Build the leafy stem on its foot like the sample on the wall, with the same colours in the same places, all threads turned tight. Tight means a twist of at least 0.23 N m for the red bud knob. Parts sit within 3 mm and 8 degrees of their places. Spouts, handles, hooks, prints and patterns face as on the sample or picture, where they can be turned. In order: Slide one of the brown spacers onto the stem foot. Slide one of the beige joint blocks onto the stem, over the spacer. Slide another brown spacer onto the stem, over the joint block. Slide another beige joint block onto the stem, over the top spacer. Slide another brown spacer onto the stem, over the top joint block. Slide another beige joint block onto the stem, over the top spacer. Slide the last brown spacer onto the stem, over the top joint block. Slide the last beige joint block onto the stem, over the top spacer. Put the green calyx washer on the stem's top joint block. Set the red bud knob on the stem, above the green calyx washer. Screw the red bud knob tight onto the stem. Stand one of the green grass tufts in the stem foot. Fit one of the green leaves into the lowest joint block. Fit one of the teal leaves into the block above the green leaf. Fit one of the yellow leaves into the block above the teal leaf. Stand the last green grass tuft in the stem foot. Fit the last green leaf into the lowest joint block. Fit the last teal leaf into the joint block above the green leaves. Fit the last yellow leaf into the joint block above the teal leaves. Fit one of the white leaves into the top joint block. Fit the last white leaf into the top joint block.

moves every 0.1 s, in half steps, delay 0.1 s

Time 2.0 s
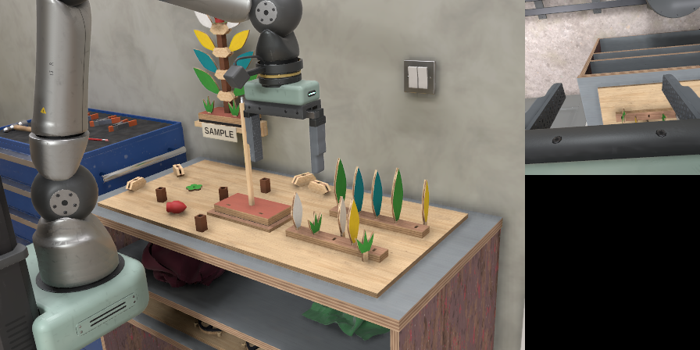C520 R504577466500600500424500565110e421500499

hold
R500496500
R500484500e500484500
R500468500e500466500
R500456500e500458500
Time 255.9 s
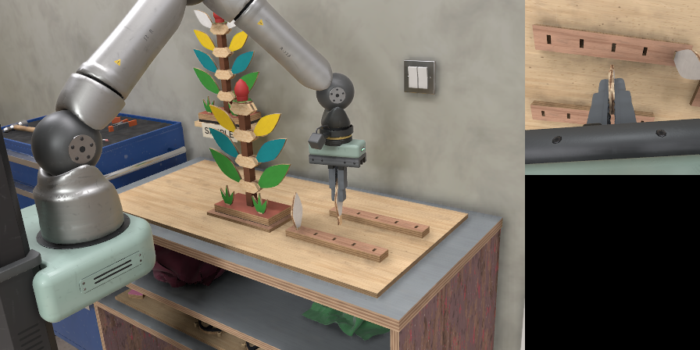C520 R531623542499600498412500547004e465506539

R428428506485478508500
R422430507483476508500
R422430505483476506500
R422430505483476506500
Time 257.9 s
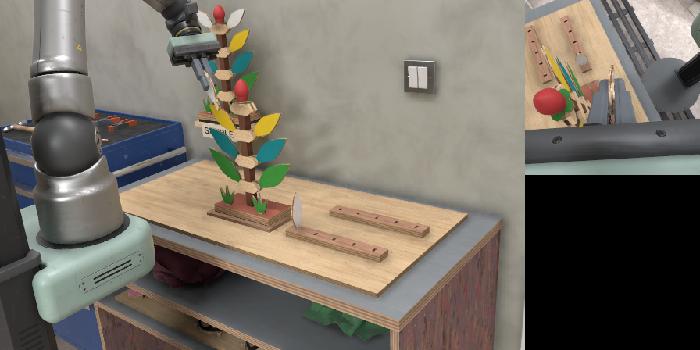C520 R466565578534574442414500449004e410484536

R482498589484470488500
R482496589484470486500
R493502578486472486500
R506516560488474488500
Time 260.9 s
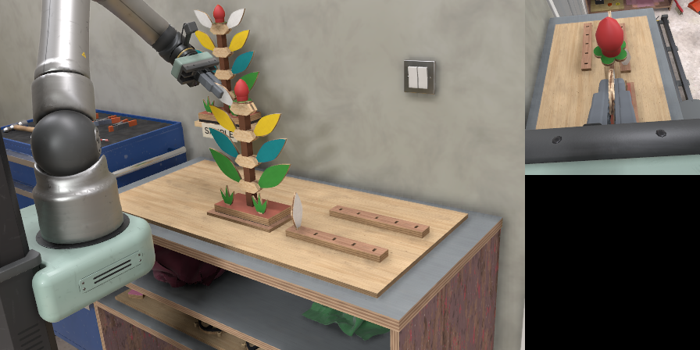C520 R472574597563556447435500424017e405497555

hold
R491492507e490502503
R478482519
R464466529500502502500
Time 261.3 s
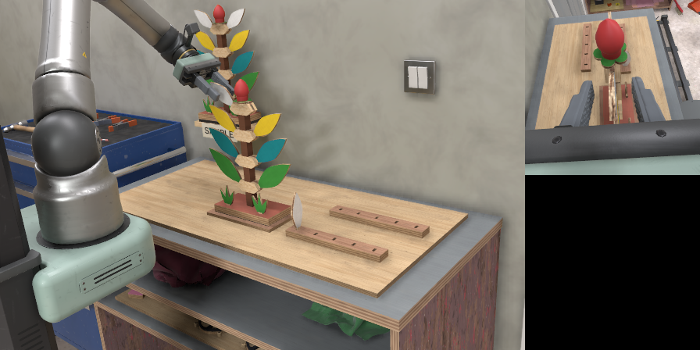C520 R472574597563557447435500424042e405497555

R457448536503504504500
R478444519507510507500
R522454481512520512500
R558462452516526516500
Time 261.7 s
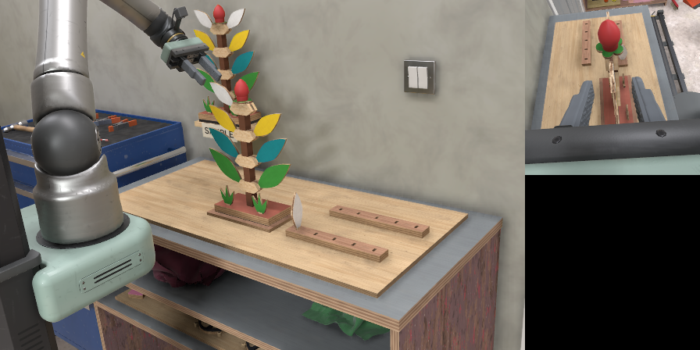C520 R465564603559560446432500426042e404496554

R567466442518528516500
R563468443518528516500
R563472443518526514500
R561478443520526513500
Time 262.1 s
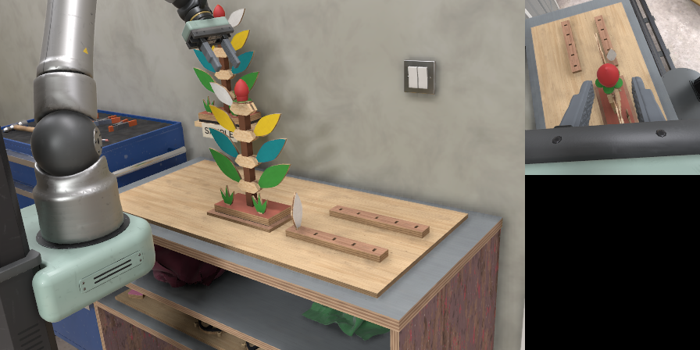C520 R476557593542572444420500440042e414490547

R559484441522528511500
R556496440522528511500
R550508439521528509500
R546520435523528507500e520486467
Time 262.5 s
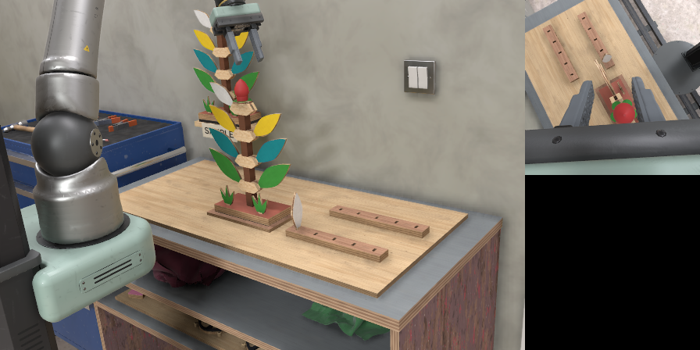C520 R490553580523583450409500458042e422486539

R541532434523526507500
R535546433523526505500
R531560429523526505500
R523570432523524503500
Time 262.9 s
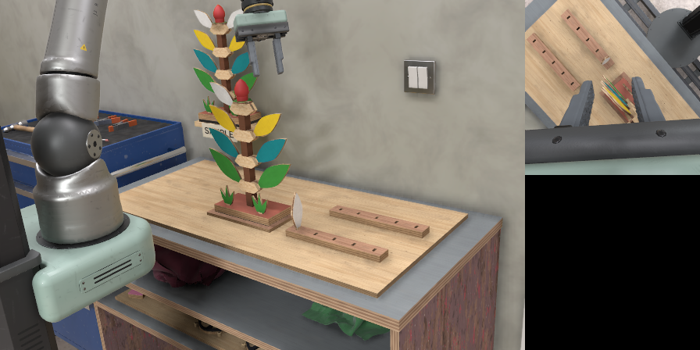C520 R500559565509592462403500477042e427483531

R519576435520522501500
R516578437518522501500
R515578435518522500500
R515580435520520499500
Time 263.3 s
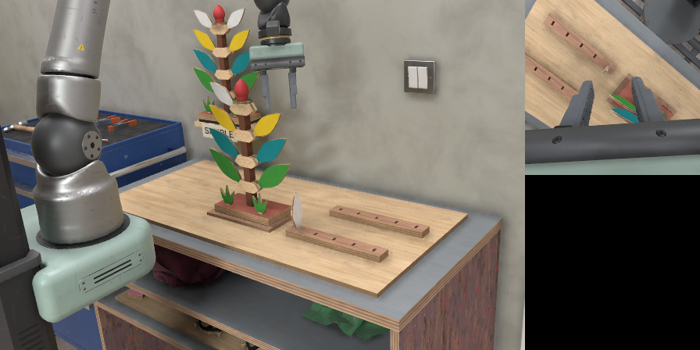C520 R505577549500598478400500498042e431482525

R516578437520520499500
R516578439518520498500
R514576440518520496500e536512497
R513564448516518496500
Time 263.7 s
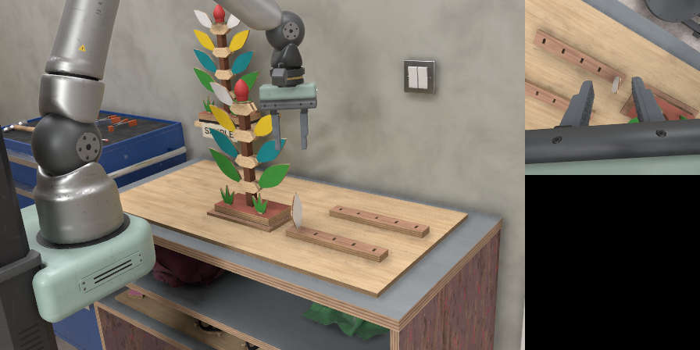C520 R508595535499600493401500514042e438483523

R511546462512512498500
R505526479506506499500
R501510492
hold
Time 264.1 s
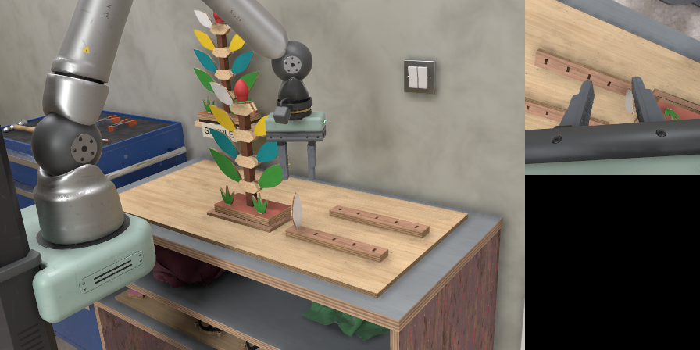C520 R511605526500600502403500523042e445485522

hold
B500501500
B500508500
B500521500
B500535500
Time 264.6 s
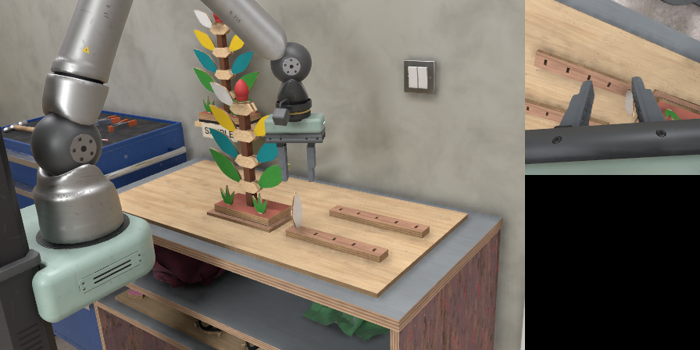C520 R510606526500600502403500524042e444485523

B500546500
B500554499
B500558499
B500558500
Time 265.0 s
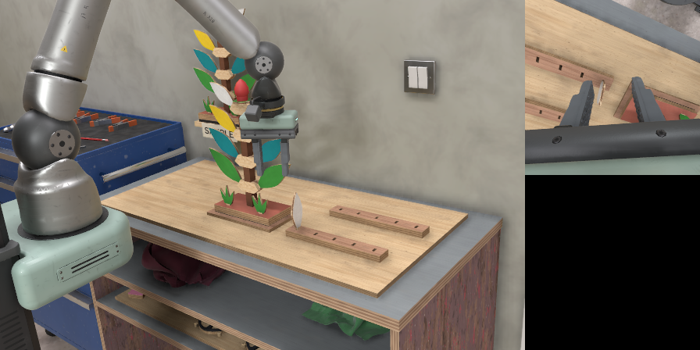C520 R498606536500600502403500524042e429485535

B500554500
B500547500
B500537500
B500524500
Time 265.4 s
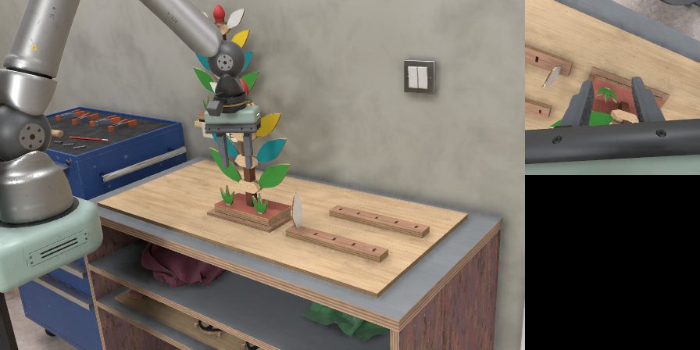C520 R477606554500600501403500524042e411485551

B500510499
hold
hold
hold
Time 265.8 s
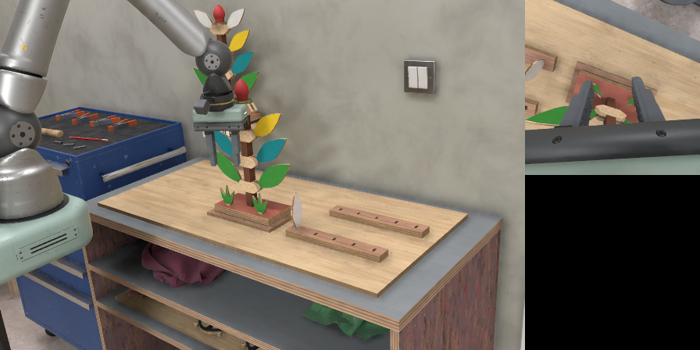C520 R472606558500600501403500524042e406485555

hold
hold
R518506496504506499500
R535514491510512497500
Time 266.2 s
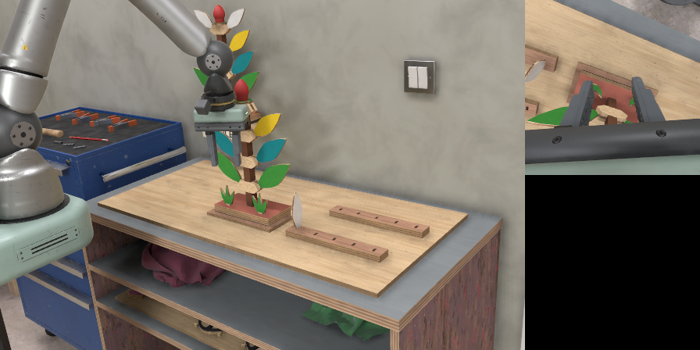C520 R473606558500600502403500524042e406485555

R557522486516516496500
R572526484519522493500
R584530480521526491500
R584528480521526489500
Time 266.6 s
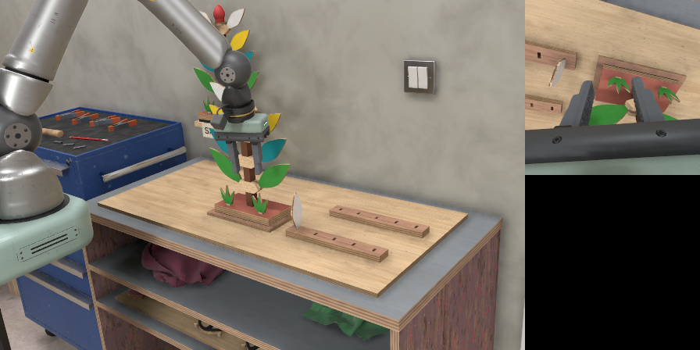C520 R486611555505599514408500538042e416489553

R582528481521524489500
R576526481519522489500
R559520486515518490500
R539512491509512493500e525516489
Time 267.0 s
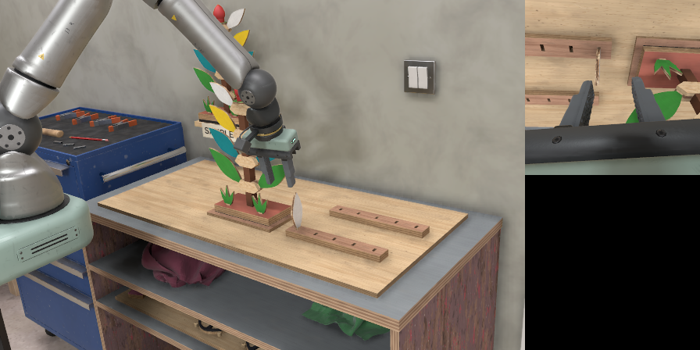C520 R503617551516595526416500554042e430496547

R520506495503506495500
R506502499502502498500
hold
hold
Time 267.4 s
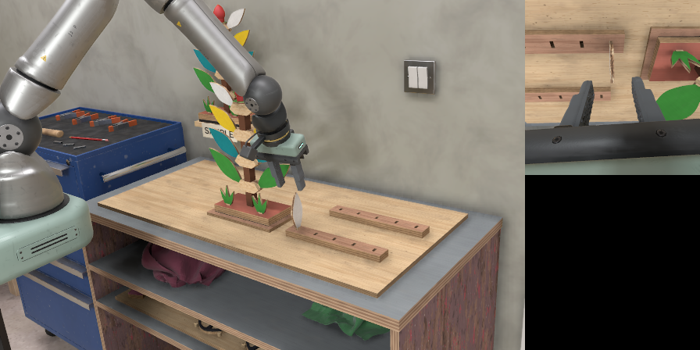C520 R507618550520594528418500557042e433498545

R503518508500508502483
R508538511500514502500
R512558516500512500500
R515566518500510500500
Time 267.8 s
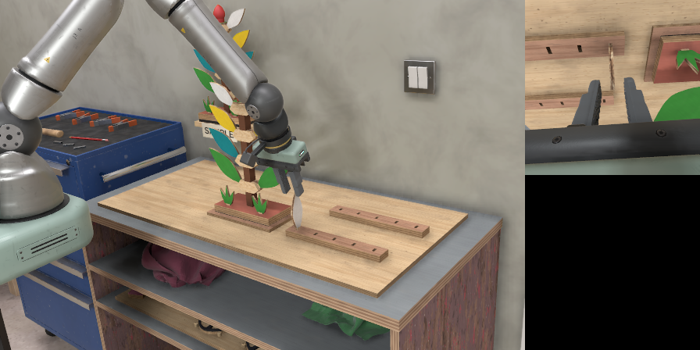C520 R508624552521594527422499563025e435501546

R514556516
R510540513
R505520505
hold
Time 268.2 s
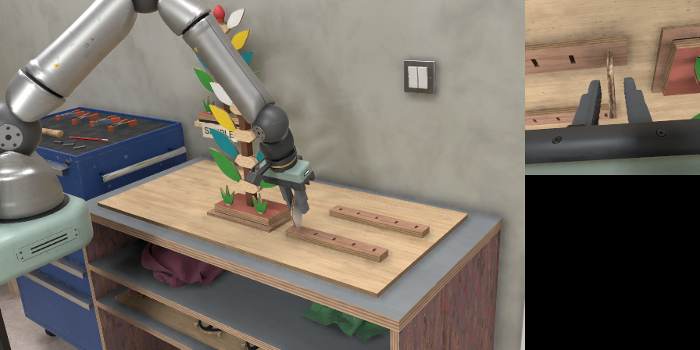C520 R511634555521594526424499565025e442508547

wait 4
R500500498
R502500498
hold
hold
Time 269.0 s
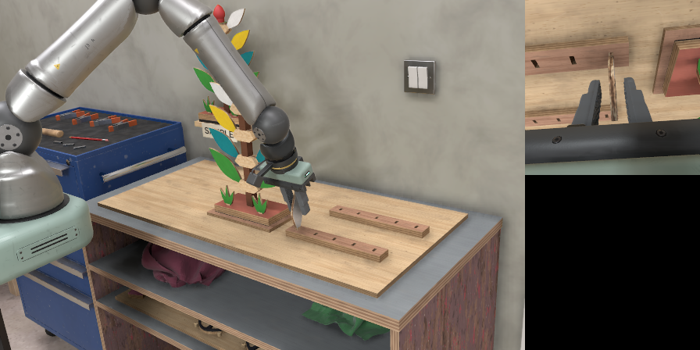C520 R511635554522594526424499565025e443509547

hold
R500500500500500500475
hold
hold
hold
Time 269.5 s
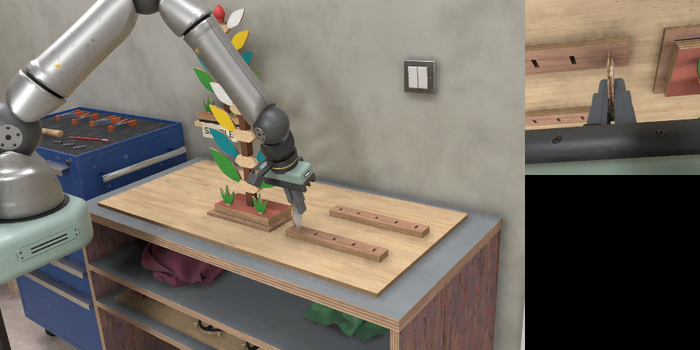C520 R511635554522594526424499565004e443509547

R500490500
R500470500
R496448501498502500500
R490428501496506501500
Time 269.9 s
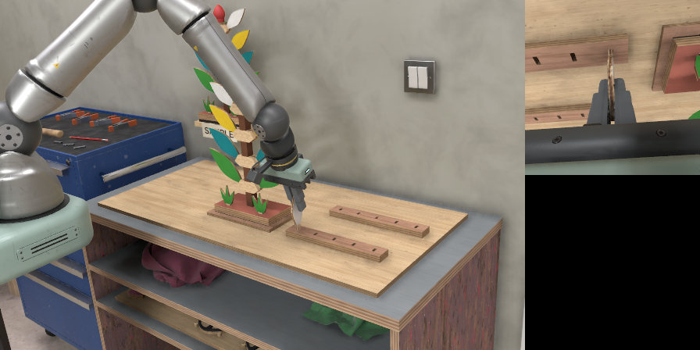C520 R511632554522594526424499565004e441507547

R478418503495514505500e438454535
R462416505491524509500e426456547
R453418509489530512500e419458545
R447418507490532514500
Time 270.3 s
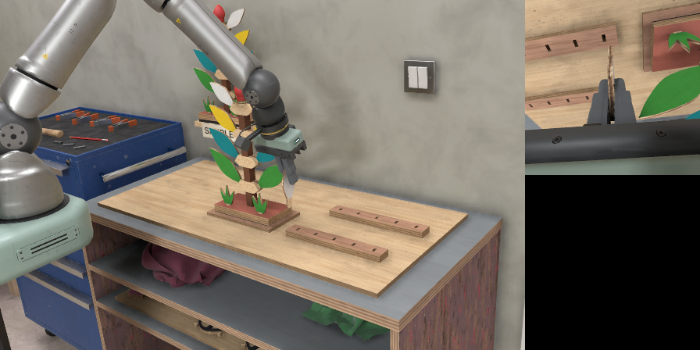C520 R508617555521595522430500571004e428497554

R447420507490534516500
R447422507490534516500
R451424509490534516500
R457430508492532515500
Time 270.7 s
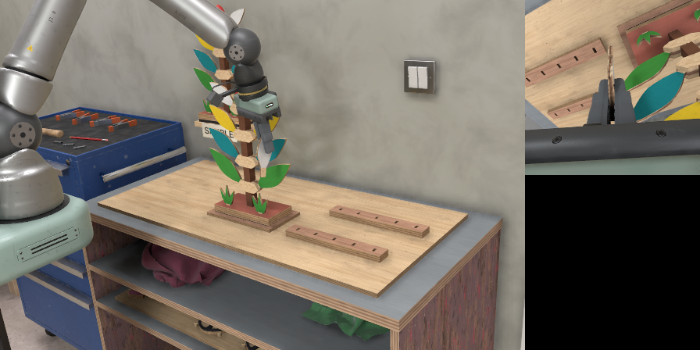C520 R496599557516598510449499586004e411489560

R465438509494532517500
R473444508495532519500e480500517
R483450508495532519500
R491458509497530519500
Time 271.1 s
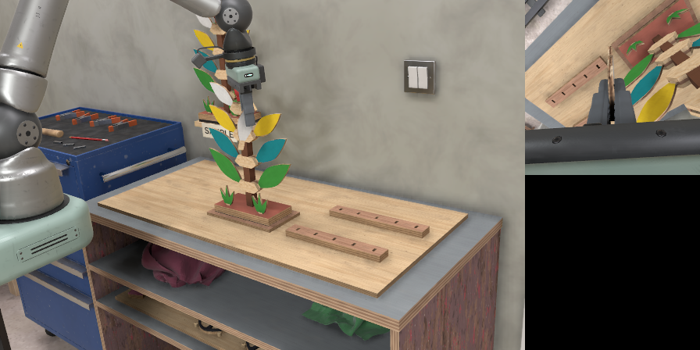C520 R487584558505600502473499596004e402486562

R497462508499530520500
R503468508499532520500
R507474509499530520500
R513476508501530520500
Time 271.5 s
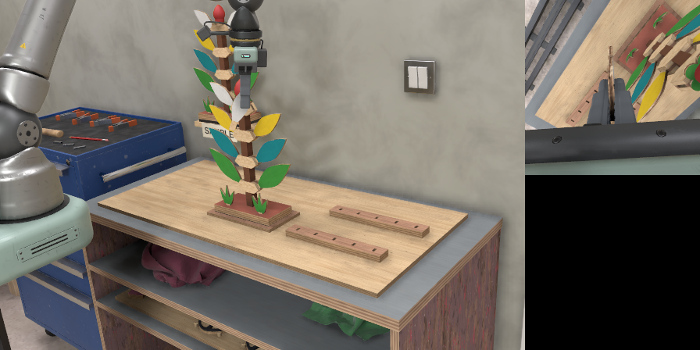C520 R486574560489599500500500600004e406489566

R517480508503530520500
R521484509505530520500
R526486511507530521500
R530490510507530521500
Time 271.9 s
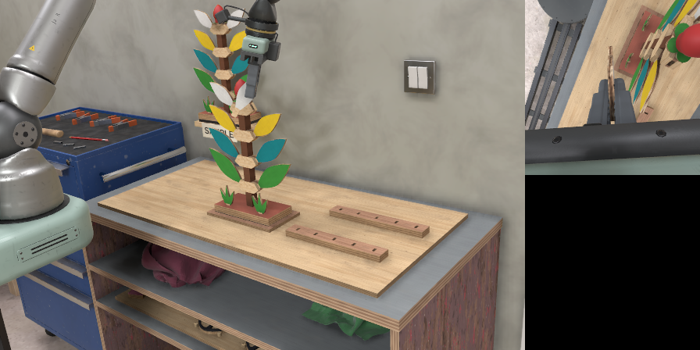C520 R488569562476597505520500598004e416496568

R534492509507530519500
R536494511509528519500
R540496511511530519500
R542498510513530518500
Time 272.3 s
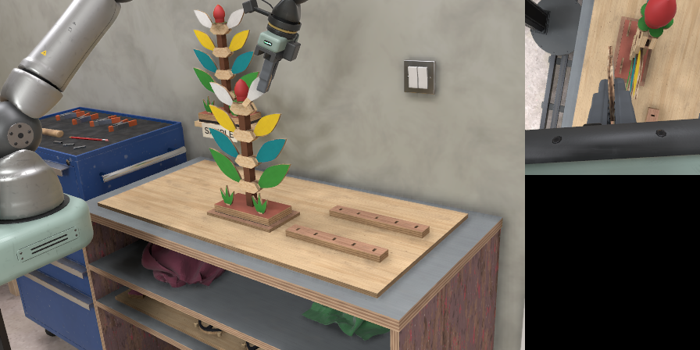C520 R495567564464592516542500591004e429504565

R534504515512528516500e547524461
R520514526512526514500e527508464
R500520530509520509500e508498483
R484526528
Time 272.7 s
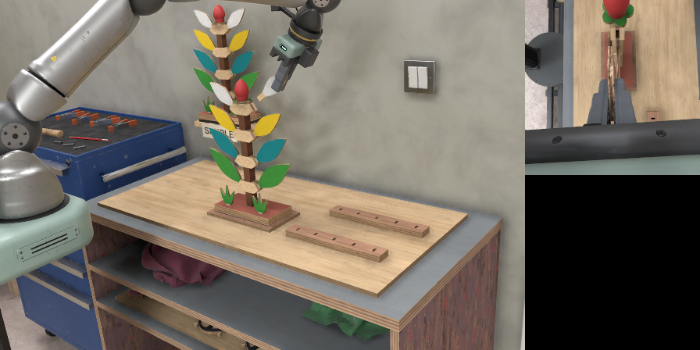C520 R504568568456583535562500578004e440510558

R480518519
R491508507
hold
R500500500500500502500
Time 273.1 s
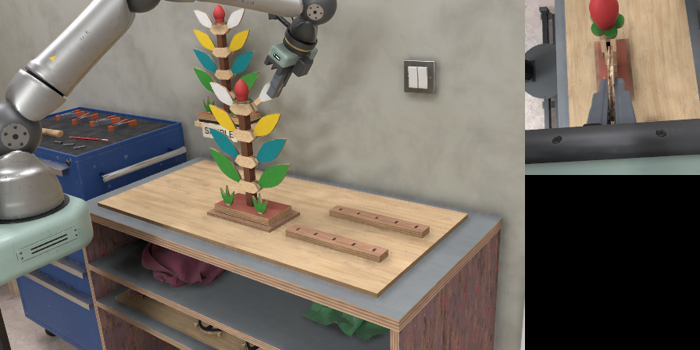C520 R501572573457582538565499576004e437508559

hold
hold
hold
R500498498500498498500
hold
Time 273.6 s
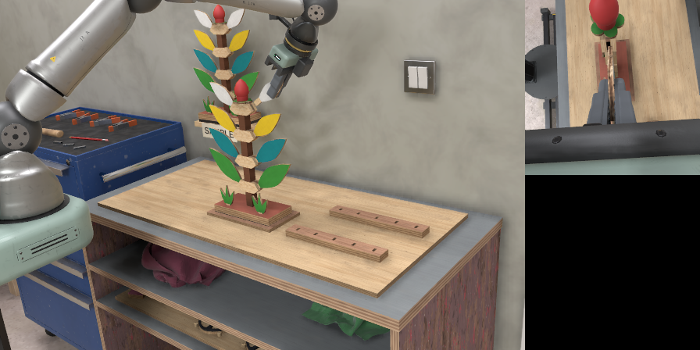C520 R501572573456581538565500576004e438509559

hold
hold
R496504503
R492508503
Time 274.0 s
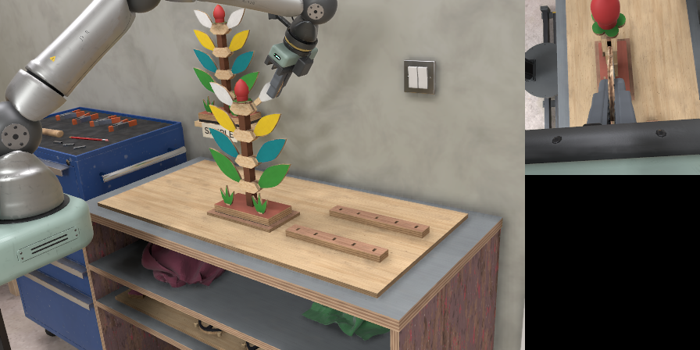C520 R501571572457582538565499576004e437508559

R491510505
R489510508
R489508510
R491506507
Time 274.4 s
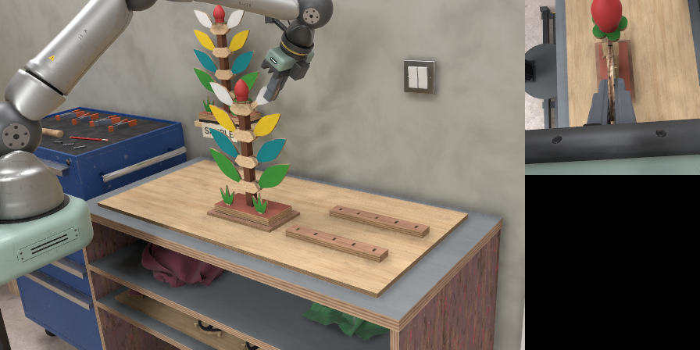C520 R498574574457582538565499576004e436507560

R495504505
hold
hold
hold
R493506507
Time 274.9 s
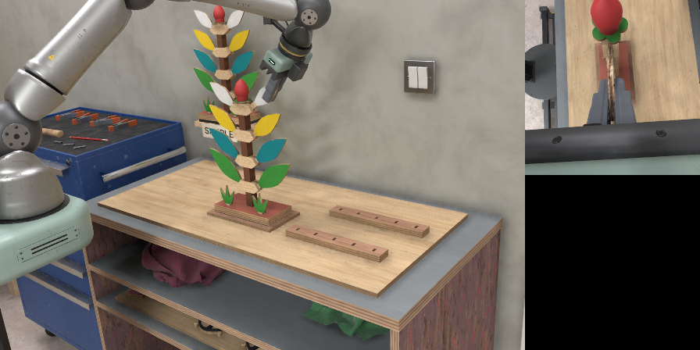C520 R498574574457582538565499576004e435507561

R489510510
R488510512
R489510512
R489508510
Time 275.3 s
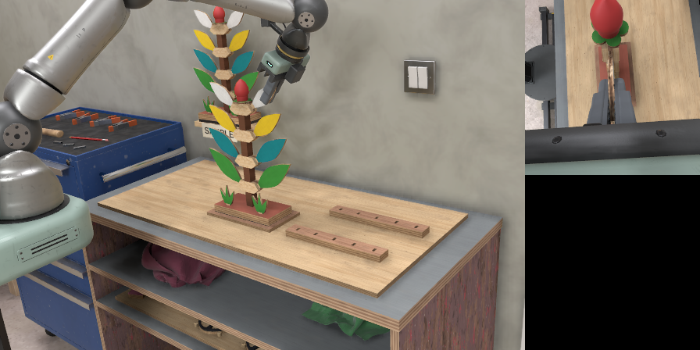C520 R497575575457582538565499576004e434506561

R491508507
hold
hold
R495506505498498502540
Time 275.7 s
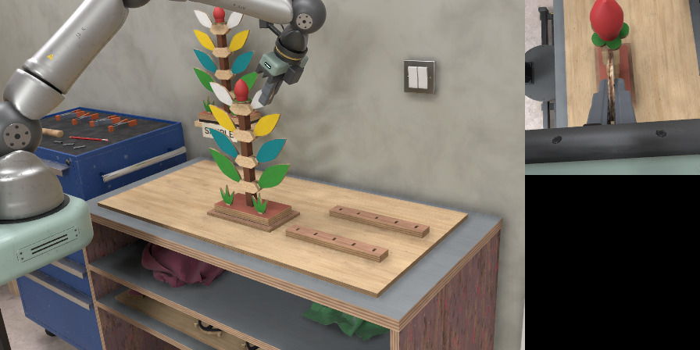C520 R496576576457582538565499576004e433506562

R495506505498498502540
R495504505500500500540
R500500500500500500512
hold
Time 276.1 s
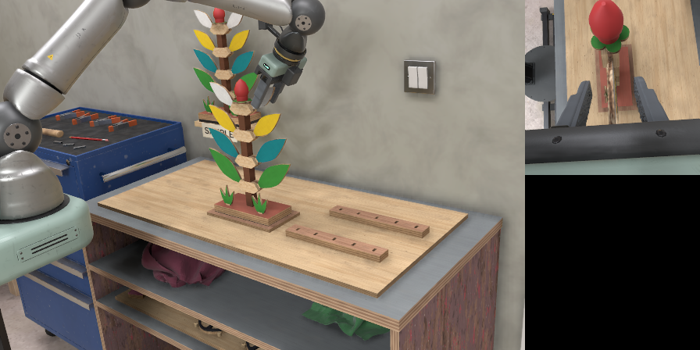C520 R495577577456582537565500576047e433506562

hold
R500496498
R507484493
R516470488
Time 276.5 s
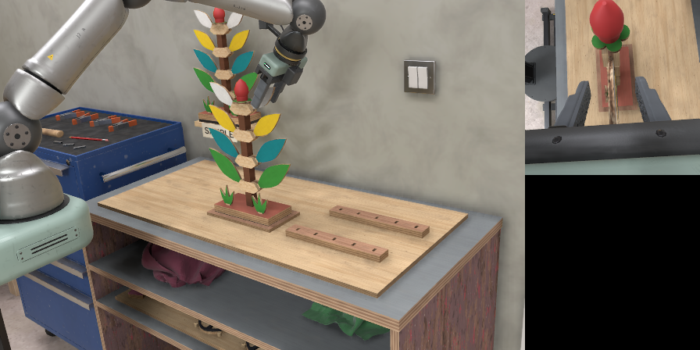C520 R495576577456582537564500576050e434506562

R527452476
R530438470
R523430460e514490454
R512426456e506478441
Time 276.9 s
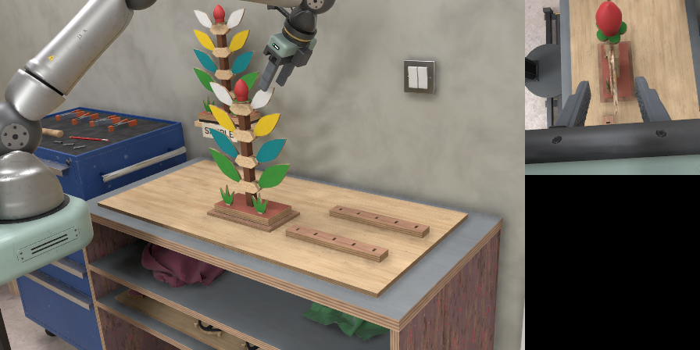C520 R501565571456582537564500576050e437507558

R501426451e499478450
R496436454e493480461
R493454467e493484467
R495468477e495490477
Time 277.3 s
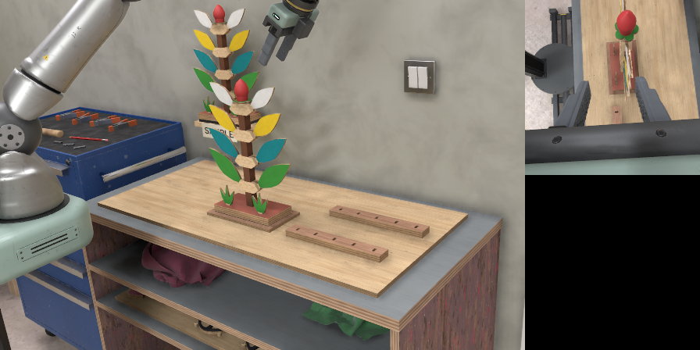C520 R501549561456582537565500576050e437502547

R499486490
R500496498
hold
hold
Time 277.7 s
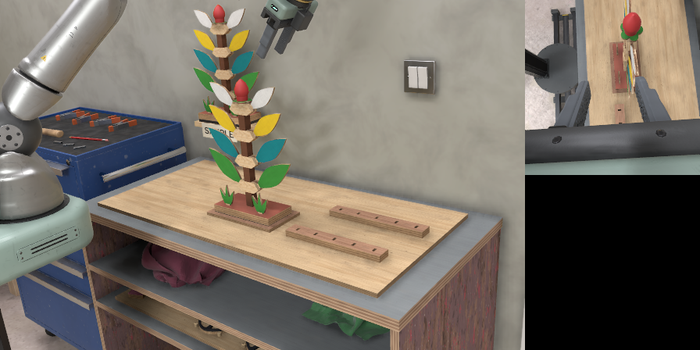C520 R501547559456582537565500576050e436501544

hold
hold
hold
hold
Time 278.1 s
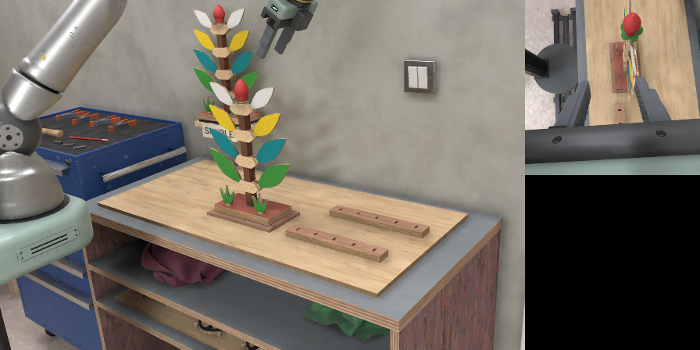C520 R501547559456582537564500576050e436501544

hold
hold
hold
hold
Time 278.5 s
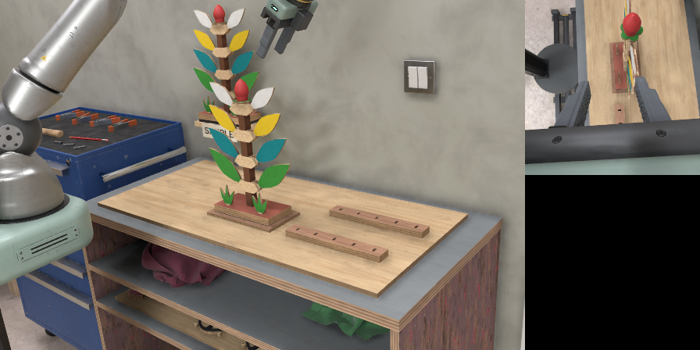C520 R501547559456582537564500576050e436501544

done
